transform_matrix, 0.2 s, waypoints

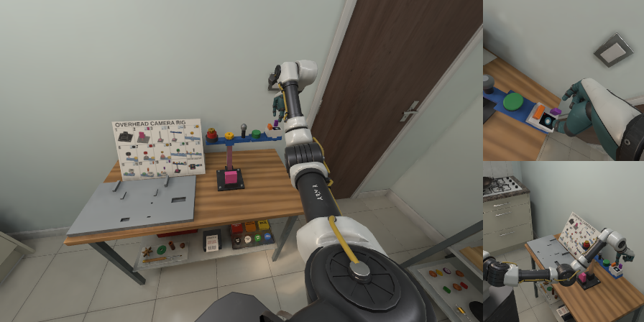R 509 -662 340, -2 3 -100, 87 -50 -3, 31, tips 15 15 124, 15 79 126, 7 44 74, -10 41 66, -21 39 59. Base. Head -41 36. Camera 95 -64 645, 56 -53 -64, -66 -75 5
matrix: 0.500 0.866 -0.017 0.509 0.866 -0.499 0.035 -0.662 0.022 -0.032 -0.999 0.340; gripper: 0.031; thumb: 0.015 0.015 0.124; index: 0.015 0.079 0.126; middle: 0.007 0.044 0.074; ring: -0.010 0.041 0.066; little: -0.021 0.039 0.059
base: 0.000 0.000 0.000
head: -0.717 0.629

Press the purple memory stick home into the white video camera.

matrix: 0.422 0.906 0.020 0.520 0.907 -0.422 0.001 -0.643 0.010 0.018 -1.000 0.359; thumb: 0.015 0.015 0.125; index: 0.015 0.078 0.125
head: -0.715 0.629
